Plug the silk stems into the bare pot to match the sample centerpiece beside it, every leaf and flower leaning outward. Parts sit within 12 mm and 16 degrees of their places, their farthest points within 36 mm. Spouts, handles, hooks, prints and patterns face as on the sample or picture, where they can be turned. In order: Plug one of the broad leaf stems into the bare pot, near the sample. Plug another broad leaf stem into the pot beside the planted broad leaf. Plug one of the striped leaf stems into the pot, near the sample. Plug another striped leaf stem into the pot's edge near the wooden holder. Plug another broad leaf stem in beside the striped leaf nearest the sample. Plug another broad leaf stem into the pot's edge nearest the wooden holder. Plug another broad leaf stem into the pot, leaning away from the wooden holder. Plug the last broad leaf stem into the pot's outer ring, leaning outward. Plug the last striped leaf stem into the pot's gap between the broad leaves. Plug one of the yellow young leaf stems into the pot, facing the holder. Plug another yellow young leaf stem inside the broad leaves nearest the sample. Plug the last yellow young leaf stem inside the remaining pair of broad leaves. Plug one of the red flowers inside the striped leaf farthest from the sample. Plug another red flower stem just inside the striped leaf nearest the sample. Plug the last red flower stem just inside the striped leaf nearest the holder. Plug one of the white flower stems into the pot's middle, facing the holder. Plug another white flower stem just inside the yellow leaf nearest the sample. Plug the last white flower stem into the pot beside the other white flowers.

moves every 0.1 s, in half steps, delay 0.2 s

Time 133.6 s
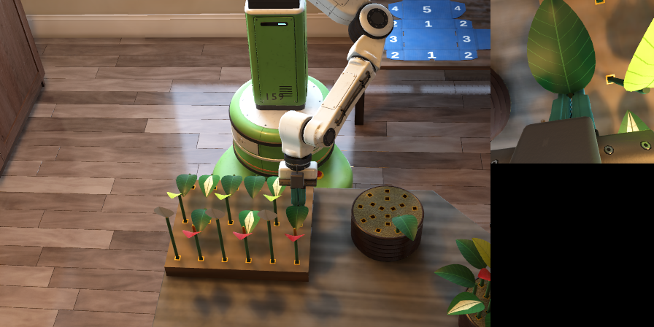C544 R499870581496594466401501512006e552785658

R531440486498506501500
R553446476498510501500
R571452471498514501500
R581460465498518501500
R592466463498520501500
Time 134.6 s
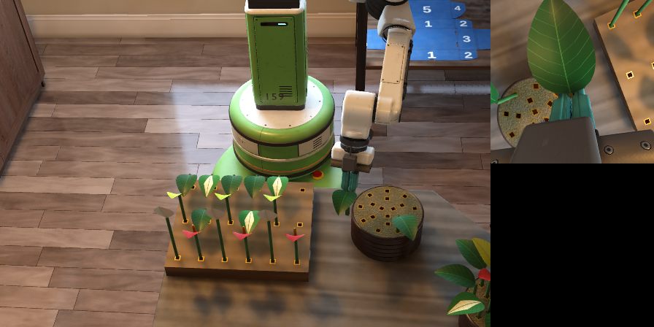C544 R531847567487593465406500535006e563767663

R560504477497512499500
R540510486499510498500
R518516492
R503516498
R498510501
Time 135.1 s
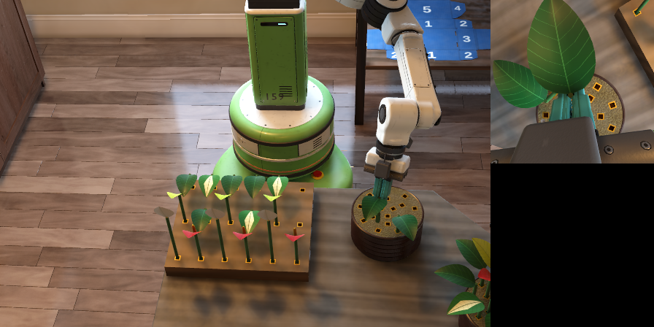C544 R547847561482592466411500547006e561771661

R500502500
hold
hold
R500512500e498502497
R500526500499500503500e494510497
R498528501e492516498
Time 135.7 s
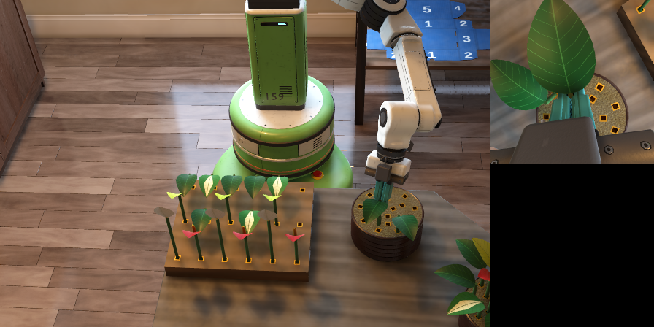C544 R547849560482592466411500546006e560772660

R500522500
R500524500
R500528500
R498532501499504498500
R498536501501508497500
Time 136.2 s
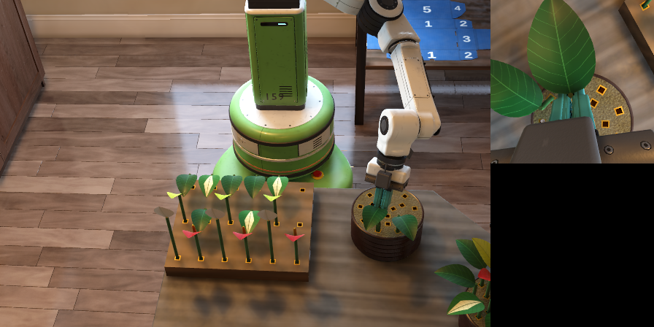C544 R547856560481592465411499546006e558776659

R498530501502514499500
R500522500502520499500
R498518501500522500500
R497518499500518500500
R498516501501512497500
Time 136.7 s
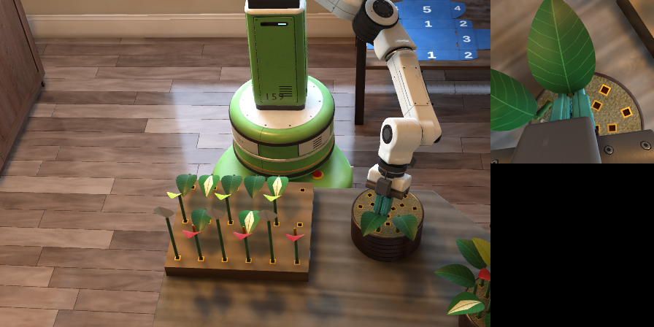C544 R547861560478592467416499555006e555780657

hold
hold
R499506503502484499500
R499502503502472499510
R499500503502478499509e510490510
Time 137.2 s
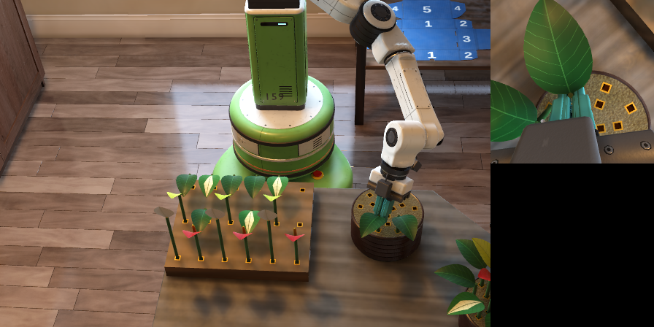C544 R547862560475592469422500562007e553781656

hold
hold
hold
hold
R501498502
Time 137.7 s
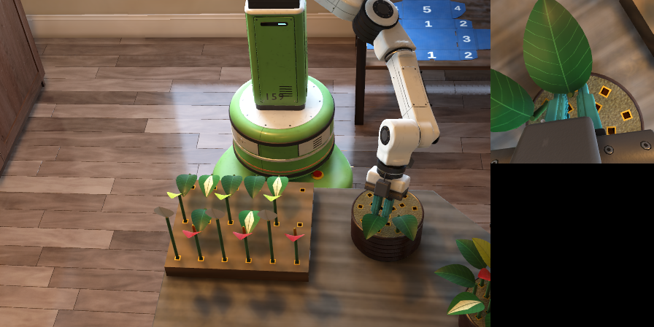C544 R547863560480592466414500551016e555780658

R502490503500494500500
R504480507500490500500
R504470511500492500500
R505464513
R510456517
R508450521500500500506e525470527
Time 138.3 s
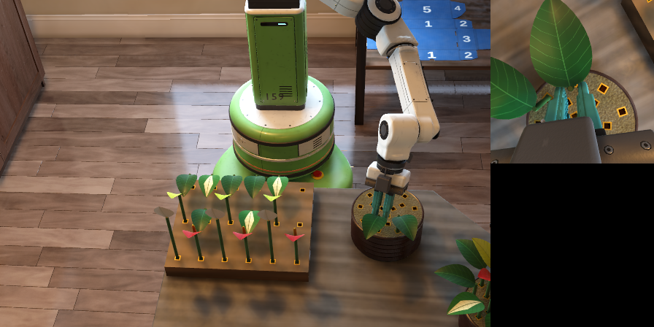C544 R548860561481592465412500547016e558778660

R496454530500498500500e528466532
R477464541501496502500
R460476551501494502500
R451484558502492499500
R438494565502490499500e518480543
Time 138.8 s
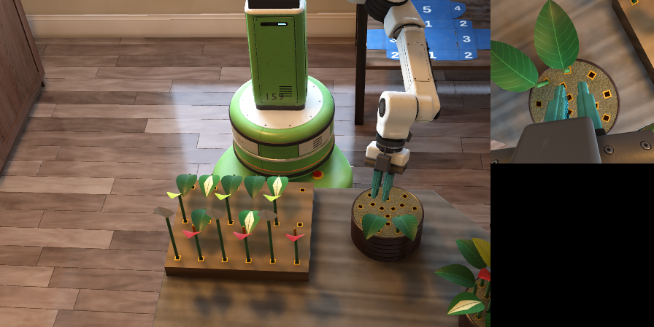C544 R547848569482592465410500544016e564770668

R429498569502488499500e515482538
R424506572503488501500e510492533
R419512572503488501500
R417516573503486501500
R415520570503486501500
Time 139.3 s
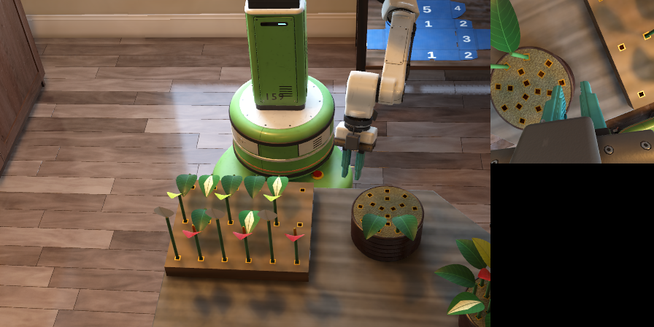C544 R530846586487592464407500535022e569766680

R417526569503486501500
R418530566502486499500
R419534563503486498500
R422536557504488500500
R428538548503488501500
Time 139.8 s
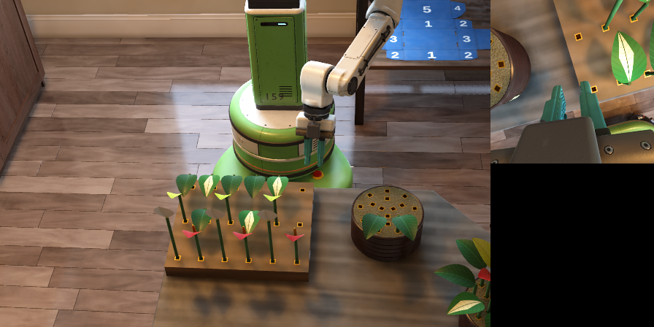C544 R508852605491593464403500523022e566775686

R438542540500490500500
R448546530502492499500
R460548518
R478550501
R493550488500498500500
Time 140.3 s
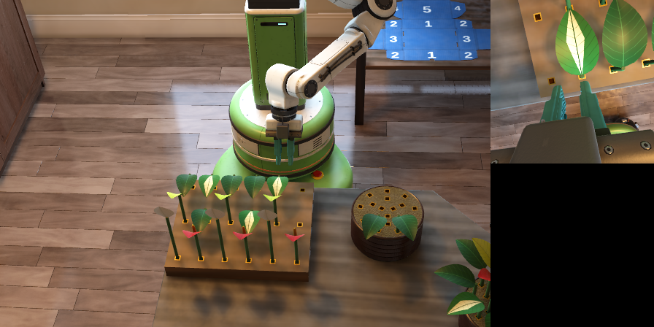C544 R491862616495594465401500514022e558791687

R498544485
R497534488
R499524491
R499516494
hold
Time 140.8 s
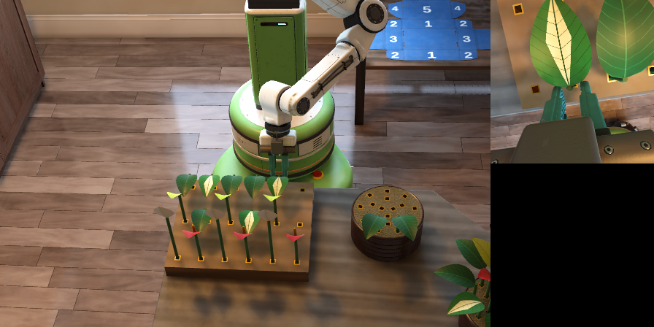C544 R487875615496594466401500512022e553797685

hold
R500500500
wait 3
R500498500500500500478
hold
hold
R500500500
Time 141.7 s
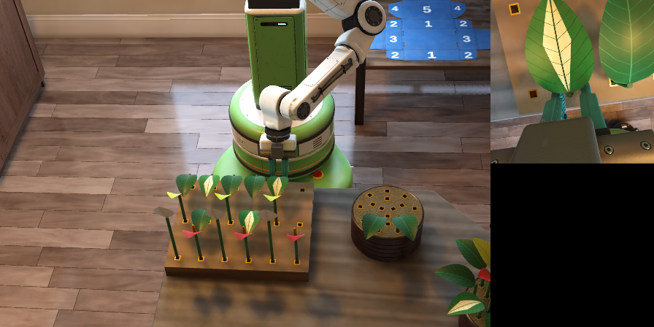C544 R487877614496594466401500512022e552798685

hold
hold
R500494500
R500484500
R500470500
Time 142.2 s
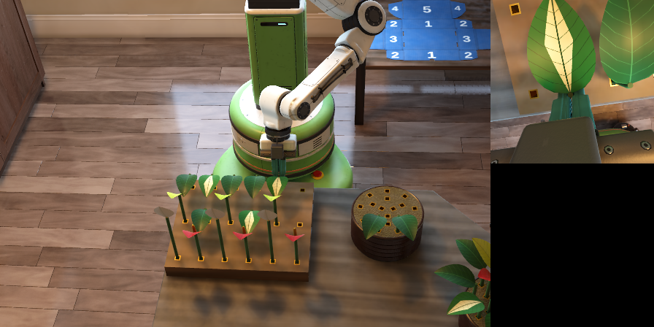C544 R487877614496594466401500512007e552798685

R500456500
R499444498
R499436498
R511436491500496500500
R532440479500490500500
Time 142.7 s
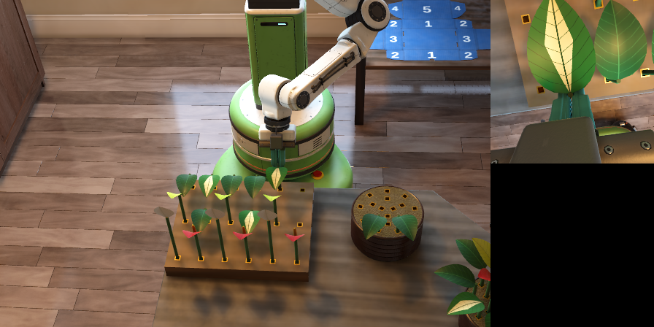C544 R487866614496594466401500512006e554795684

R554446466498482501500e521470500
R570454457498476501500
R584462449498470501500
R590468444498466501500
R593472442497464499500
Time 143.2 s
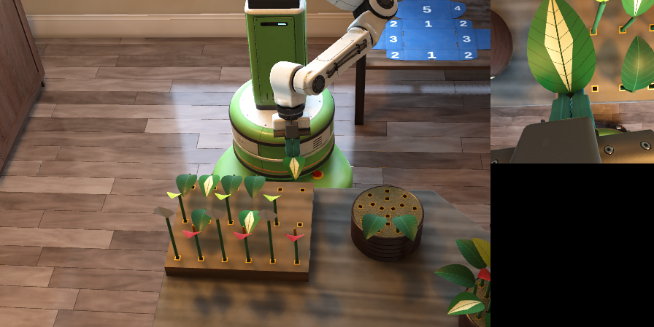C544 R500852606501594465400500497006e559789684

R596478442499464498500
R599482443499462498500
R598486441496462498500e501490478
R598490441496462498500e500488472
R598492441497462499500e497490467
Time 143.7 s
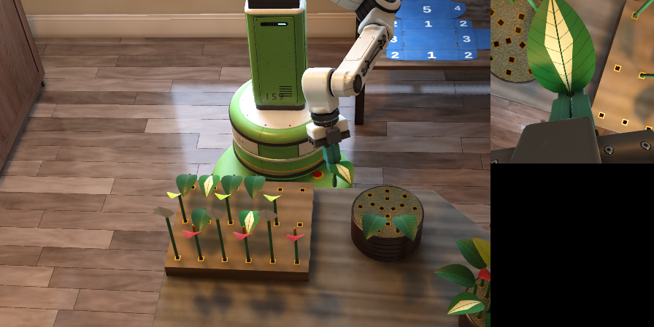C544 R525846590513593466407500464006e560786682

R599496443497462499500e495492464
R597498444499464498500e494490457
R594500446498466497500e492488454
R587504447496468498500e491488452
R577508453497474499500
